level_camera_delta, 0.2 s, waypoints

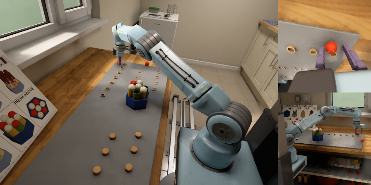R -86 460 944, 0 100 1, -17 -1 99, 44. Base. Camera 495, 5 59 81, 100 -8 0

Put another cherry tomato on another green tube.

R500500502500500500500 B500499500
